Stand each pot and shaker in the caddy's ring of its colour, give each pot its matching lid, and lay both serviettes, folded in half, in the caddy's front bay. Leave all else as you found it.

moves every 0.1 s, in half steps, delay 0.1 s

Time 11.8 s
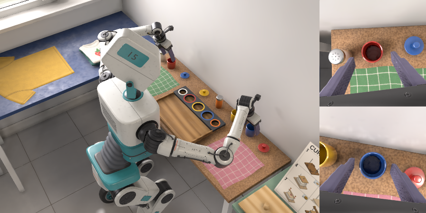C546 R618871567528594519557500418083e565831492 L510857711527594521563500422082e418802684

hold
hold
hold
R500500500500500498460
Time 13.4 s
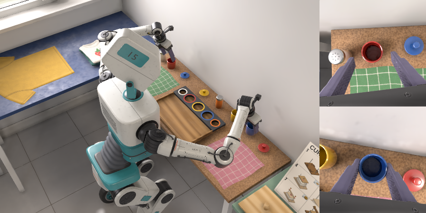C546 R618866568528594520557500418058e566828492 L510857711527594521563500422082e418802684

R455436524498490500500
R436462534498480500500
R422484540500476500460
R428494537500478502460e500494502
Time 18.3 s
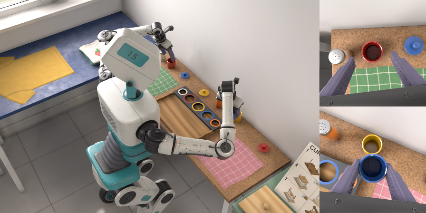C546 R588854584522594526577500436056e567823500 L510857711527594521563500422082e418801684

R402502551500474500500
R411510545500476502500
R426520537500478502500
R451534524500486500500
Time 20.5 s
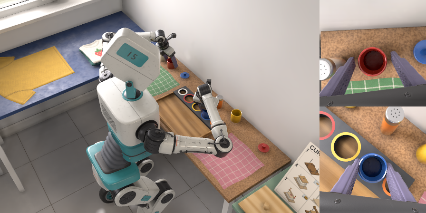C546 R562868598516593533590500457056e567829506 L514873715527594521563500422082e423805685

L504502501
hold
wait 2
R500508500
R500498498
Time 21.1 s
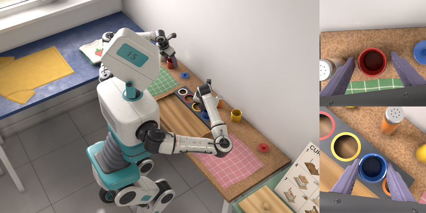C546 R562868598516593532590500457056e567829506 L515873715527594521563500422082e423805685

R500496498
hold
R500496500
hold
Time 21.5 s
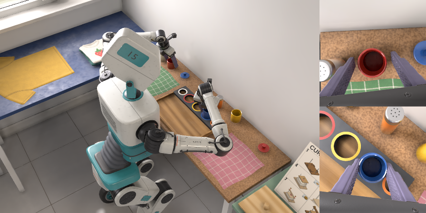C546 R562867598514594531590501456056e567828507 L515873715527594521563500422082e423805685

hold
hold
R500506500
R500512500
R500516500
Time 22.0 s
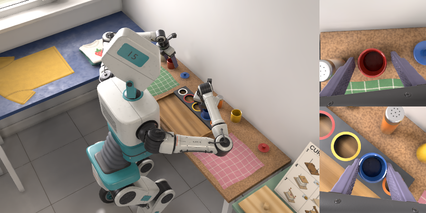C546 R562869598514594531590501456056e567829507 L515873715527594521563500422082e423805685

R500514500
R500510500
hold
hold
R500500500
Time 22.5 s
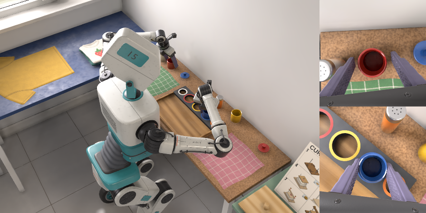C546 R562870598515594531590500456056e566830506 L515873715527594521563500422082e423805685

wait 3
R500500500500500500514 L500500500500498500460
L500500500500498500460
L500500500500500500460
hold
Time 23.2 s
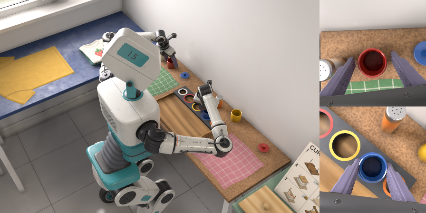C546 R562870598515594531590501456065e566830506 L515873715526594521563500423071e423805685

L500500500500500500460
L500500500500500500490
R500492500 L500492500500500500490
R500470500 L502472498500500500490
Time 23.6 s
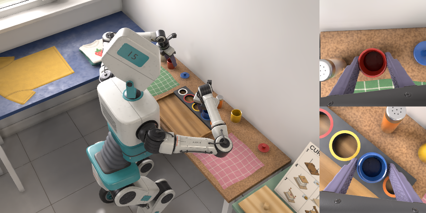C546 R562870598514594531590501456070e567829507 L515873715526594521563500423056e423805685

R508450497500504500512 L504454487
R530442494500510500500 L510444467502504500500
R559450491500516500500 L517450443500510500500
R587474483498526500500 L525468426500518500500
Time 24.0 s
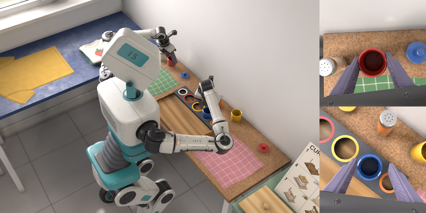C546 R567859597516594530588501452082e567823507 L516863710527594521561500421056e424802685

R604494481500532500500 L528490414500524502500
R608502480500534500500 L531498407500524500500e522488499
R600500481500530498500 L532500403498522500500e526486499
R577500486500522498500 L530500403498522500500e530488498
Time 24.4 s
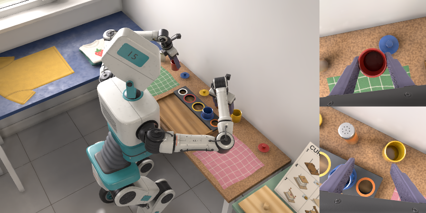C546 R589858592522594525574501432082e568821506 L523860690530594517547501412056e428799685

R549500490500516498500 L530500403498522500500e534484496
R524500495 L530498403498522500500
R506500499 L530498403500522500500
L532500403500522500500
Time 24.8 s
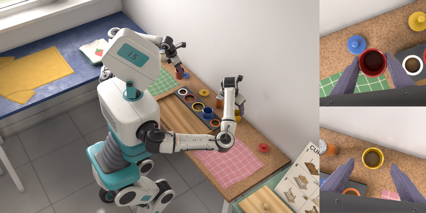C546 R598858590525594523567500426082e568820506 L529860668532594511532500405056e437796683

L530500403498522500500
L530500403498522498500
L530500403500522498500e556484483
L530500405500522500500e562482478
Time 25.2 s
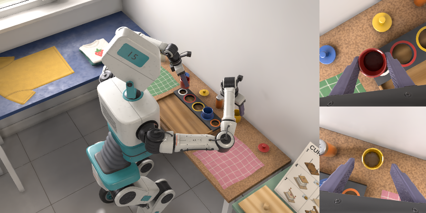C546 R598858590525594523567500426082e568820506 L536860647534594505516500401056e450793680

L524504420500520500500e554490479
L516514450498512500500e533500488
L507518477
L503510492
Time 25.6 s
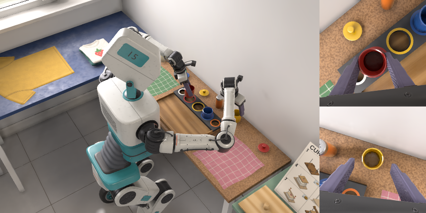C546 R598858590525594523567500426082e568821506 L540862632534594501504500400056e458792677

L500502498500502498500
hold
L500500502500500500500
R502508502 L500504500
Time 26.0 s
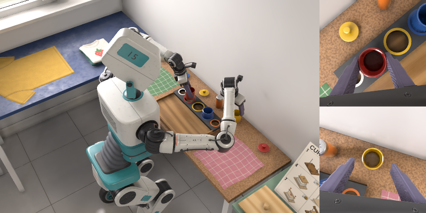C546 R598858590525594523567500426082e568820506 L540863632534594501503500400056e458793677

R507526507 L500514502
R511544511 L500522504
R514554514 L500522502
R514552514 L500522500
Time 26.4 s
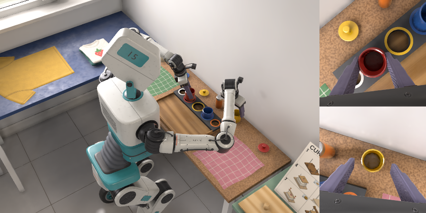C546 R600865592525594523567500426082e567824507 L540867632534594501503500400056e459795677

R511542511 L500520500
R507526505502502498500 L500516500
R502512502
R502502500500500500500
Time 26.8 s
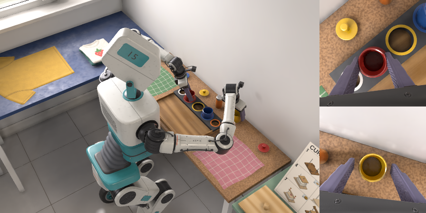C546 R602873594526594523567500425082e567827508 L540870632534594501503500400056e459796678

R502500500
hold
R498500500500500500460 L500502500500500500514
R500500500500500500460
R500500500500500500460
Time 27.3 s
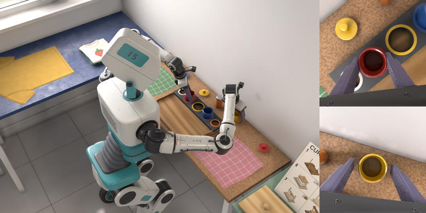C546 R602873594525594523567500425082e567827508 L540870632534594501503500400056e459796678

hold
hold
R500500500500500500460
R500500500500500500490
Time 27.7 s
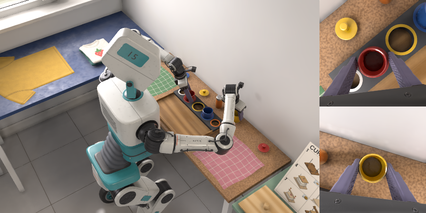C546 R602873594525594523567500425057e567827508 L540871632534594501503500400070e459796678

R500500500500500500490
R500490500500500500490 L500492500
R500468500 L500470500
R496442502 L497444506
R485418506 L489426522
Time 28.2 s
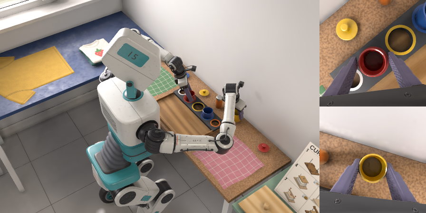C546 R602868594525594523567500425057e567823509 L540866632534594501503500400070e458794678

R468414514500496500500 L481428543500494500494
R442436523500486500500 L470456566500484500500e445486513
R421464532500478500500 L462484583500476500500
R406484538500476500500e496504529 L457496594500476500500
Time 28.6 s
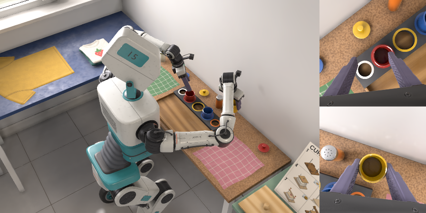C546 R593853598524594525572500430057e567817513 L535854644534594504512500401070e446791681

R400496539500476500500 L454500598500478502500
R400502541500476500500 L454500598500478502500
R400504539500476502500 L454500597500476500500
R398502539500476502500 L454496598502476500500
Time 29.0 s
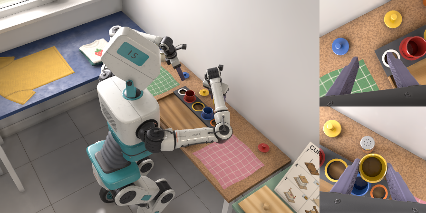C546 R571852607519594529583499445057e566818521 L525854665533594509529499404064e430796684

R408508536500476500500 L454496598502478502500
R427528529500482500500 L456498596500478502500
R450546520500490502500 L454500597500478500500
R475550509 L454498598502478500500
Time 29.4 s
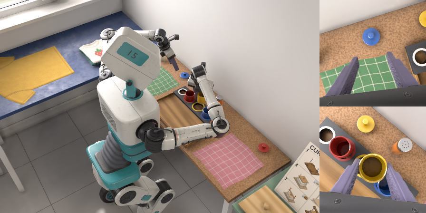C546 R552856615515594531591500458057e564821528 L515853687531594514545499411064e419800684

R490540501 L454498598502478502500
R498520500 L456498596502478500500
L454496597502476500500
L454496597500478500500
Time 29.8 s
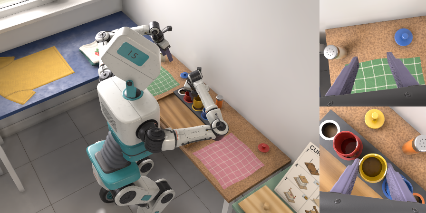C546 R550863615514594532591500459057e564824527 L505853709528594520559499420064e413803684

L458498586500480500500
L468500566502484502500e496496497
L479498543502490502500
L492496519
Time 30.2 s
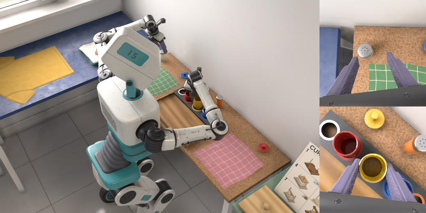C546 R550863615514594531591500459057e564825527 L497852726525594523570499428064e412803683

L499500504502498500500
hold
hold
hold
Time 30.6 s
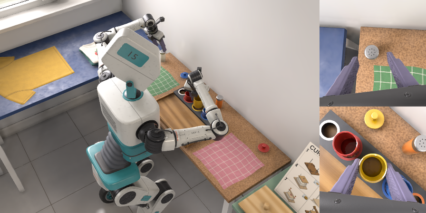C546 R550863615514594531591500459057e564825527 L497852728524594524571500429064e412804683

hold
hold
L498498498
hold
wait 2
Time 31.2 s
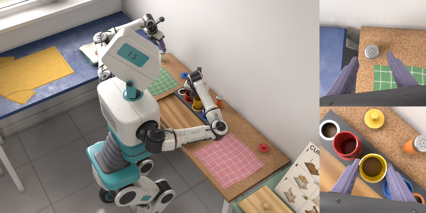C546 R550863615514594531591500459057e564825527 L496852728524594524571500429064e412804683

R502510500 L507520509
R504522498 L512542517
R504526498 L514556518
R502520500 L514556516
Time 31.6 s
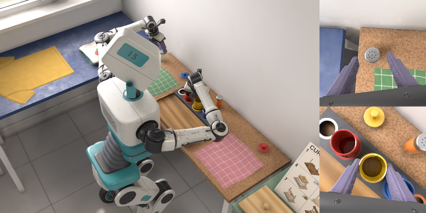C546 R551867615514594531591500459057e564827526 L499860730524594524571500429064e414805684

R500520500 L512546513
R500520500 L509534509
L504516503
R500502500 L500504502
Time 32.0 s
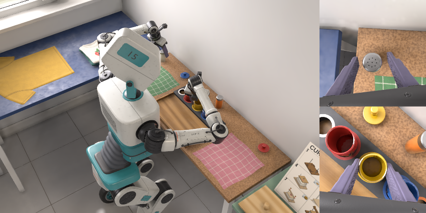C546 R551870615514594531591500459057e564828525 L501867732524594524571500429064e416806684

hold
hold
R500502500500498500513 L500500500500500500460
L500500500500500500460
L500500500500500500460
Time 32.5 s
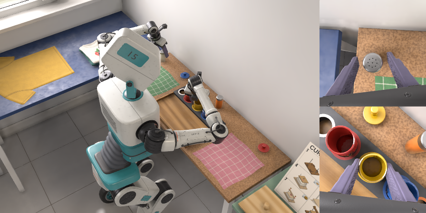C546 R551870615514594532591500460057e564828525 L501867732524594524571500429064e416806684

hold
L500500500500500500460
L500500500500500500490
R498496500 L500496500500500500490
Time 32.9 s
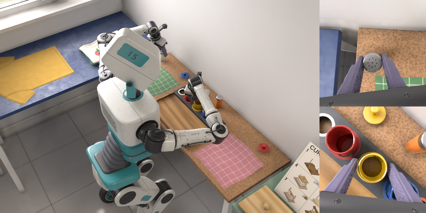C546 R551871615514594531591500460070e564828525 L501867732524594524571500429039e416806684

R498480500 L502478498500500500490
R502458502 L505456491
R512436500 L510446470500506500500
R524426501500504500494 L518450449500512500500
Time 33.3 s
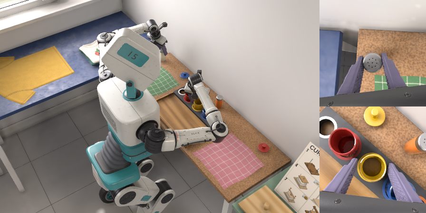C546 R551864615514594532592500460070e564824527 L501861731525594524570500429039e416805684

R549442502500516500500 L527468428500518500500e500486498
R573466505500526500500 L533488413498524500500e500488498
R587484505498528500500 L536498405498526500500
R589490505500526500500 L534500403498524500500
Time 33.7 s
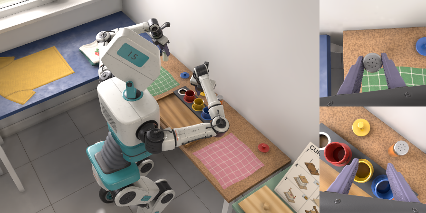C546 R564853616517594529585501448064e564817528 L507855714528594520559500419039e416802684

R571494503502522498500 L534500401498524500500
R549496502500516498500 L536500401500524500500
R524498501 L536500403500524500500
R508500501 L536500403498526500500e530482500
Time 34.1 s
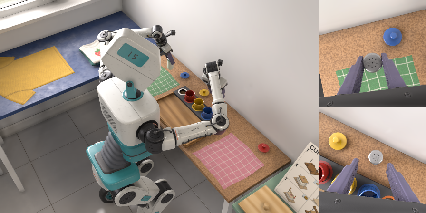C546 R578852616521594526577500436064e564815529 L515856692531594515543501410039e420801684

L536500401498526500500
L536498401500524500500
L536500403500524500500
L536498403498524498500
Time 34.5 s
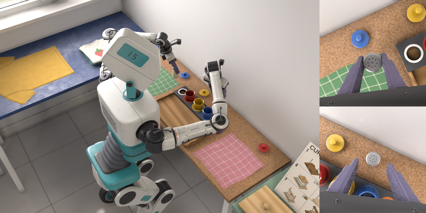C546 R578852616522594526577500436064e564815529 L523856670533594509525501403039e430797684

L534500403498524500500e554478493
L531500409498522500500e555476489
L524506435500516500500
L514512464500510498500
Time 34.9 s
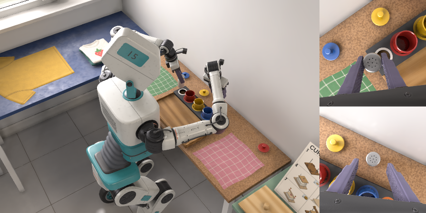C546 R578852616522594526577500436064e564815529 L530856649533594503508500400039e441793682

L504510485
hold
hold
hold
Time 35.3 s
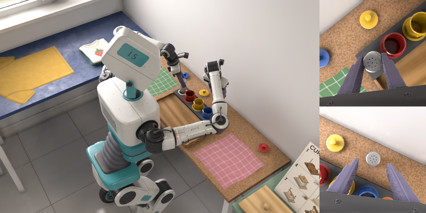C546 R578852616522594526577500436064e564815529 L531858646534594502505500400039e442794682

hold
R505520505502502500500 L502510502
R509542511 L502522502
R514554514e497534504 L500526502
R514554514 L500522502
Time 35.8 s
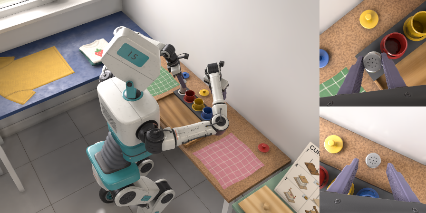C546 R579858618522594526576500435064e564819529 L531861647534594502505500400039e442795682

R509546511 L500520500
R507534509 L500520500
R505518505
hold
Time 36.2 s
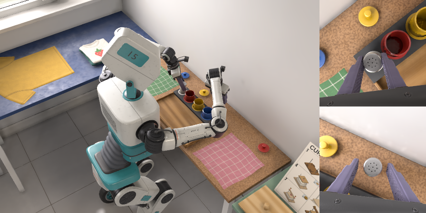C546 R582867620522594526576500435064e563823530 L531865647534594502505500400039e443797683

hold
R500500500500502498460 L500504500500500500513
R500500500500502498460
R498500500500500500460
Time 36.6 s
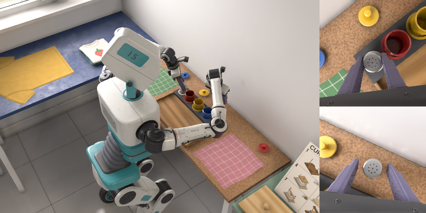C546 R582867620523594526576500435064e563823530 L531865647534594502505500400039e443797683

R500500500
R500498500500500500460
R500498500500500500490
R500496500500500500490 L500496500
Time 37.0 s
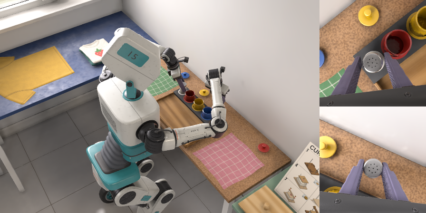C546 R582867620523594526576500435039e563823530 L531866647534594502505500400052e443797683

R500478500500500500490 L500478500
R500456500 L500456502500500500492
R497432492 L500440516500498500500
R494418483500498500500 L500436534498492500500
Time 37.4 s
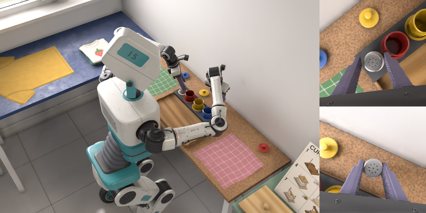C546 R582861620523594526576500435039e563818531 L531859647534594502505500400052e442794682

R489426457500492500500 L499456557498480500500
R483446432500486500500 L500484577500470500500e482494500
R481472414500484502500 L499500591502466500500e480500502
R476492408498484502500 L498502597502466500500e486502502
